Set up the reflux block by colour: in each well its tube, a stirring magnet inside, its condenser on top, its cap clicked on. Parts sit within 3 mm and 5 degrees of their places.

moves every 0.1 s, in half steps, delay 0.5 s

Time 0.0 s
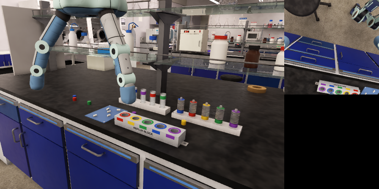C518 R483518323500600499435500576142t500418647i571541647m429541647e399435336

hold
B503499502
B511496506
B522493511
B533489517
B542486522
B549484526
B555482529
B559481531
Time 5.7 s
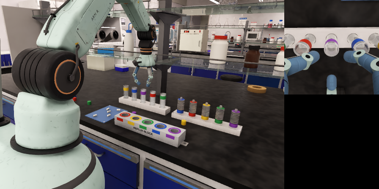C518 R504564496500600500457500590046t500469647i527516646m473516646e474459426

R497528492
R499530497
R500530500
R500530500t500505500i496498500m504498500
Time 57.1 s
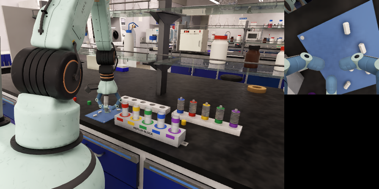C518 R461589460500600500494500600026t500479632i518511632m482510632e459449419

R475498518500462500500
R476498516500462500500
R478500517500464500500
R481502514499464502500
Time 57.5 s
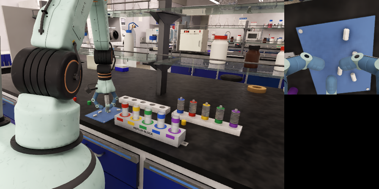C518 R457589463500600500466500594026t500479632i518511632m482510632e457449420

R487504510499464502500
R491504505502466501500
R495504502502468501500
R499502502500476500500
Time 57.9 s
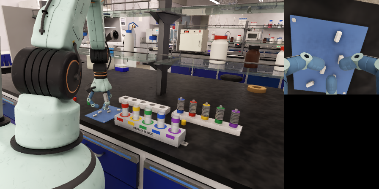C518 R452588467501600500440500580026t500479632i518511632m482510632e455450422

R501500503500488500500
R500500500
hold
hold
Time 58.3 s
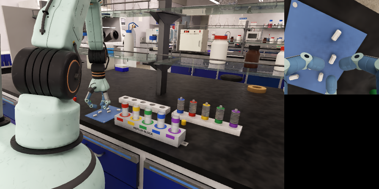C518 R449589469500600500421500561026t500479632i518511632m482510632e453451423

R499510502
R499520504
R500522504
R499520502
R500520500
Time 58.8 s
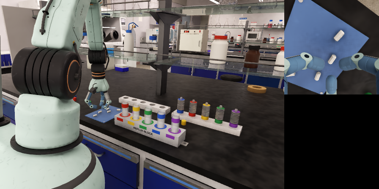C518 R449589469500600500416500554026t500479632i518511632m482510632e453452424

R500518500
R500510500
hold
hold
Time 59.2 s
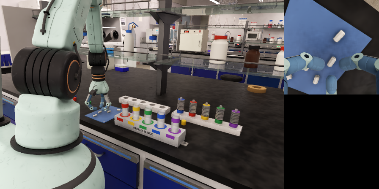C518 R449593470500600500416500555026t500479632i518511632m482510632e453454426

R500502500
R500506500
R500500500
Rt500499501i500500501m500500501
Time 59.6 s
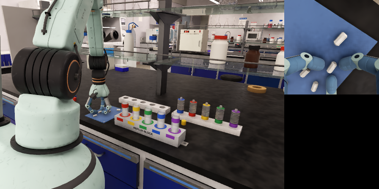C518 R449596470500600500416500555026t500479632i518511632m482510632e453456429

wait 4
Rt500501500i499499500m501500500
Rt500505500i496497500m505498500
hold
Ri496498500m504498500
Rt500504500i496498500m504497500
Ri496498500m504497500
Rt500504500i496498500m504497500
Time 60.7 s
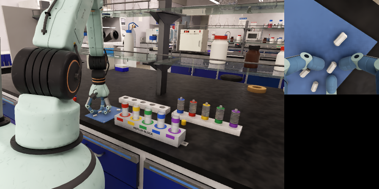C518 R449596470500600500416500555025t500479632i518510633m482510633e453456429

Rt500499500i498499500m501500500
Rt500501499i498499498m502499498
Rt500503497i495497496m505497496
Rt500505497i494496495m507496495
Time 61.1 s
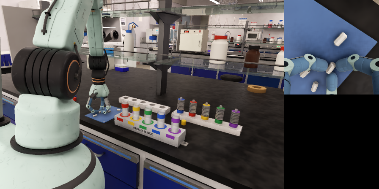C518 R449596470500600500416500555014t500485632i513508632m487507632e453456429

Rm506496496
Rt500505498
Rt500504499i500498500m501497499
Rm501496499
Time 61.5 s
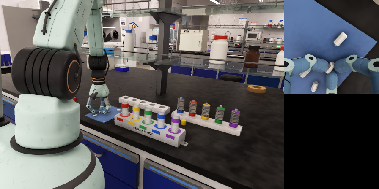C518 R449596470500600500416500555011t500486632i511507632m489506632e453456429

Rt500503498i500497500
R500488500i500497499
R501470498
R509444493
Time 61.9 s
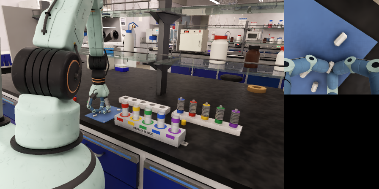C518 R449596470500600500416500555007t500486632i508506630m492507631e453456429

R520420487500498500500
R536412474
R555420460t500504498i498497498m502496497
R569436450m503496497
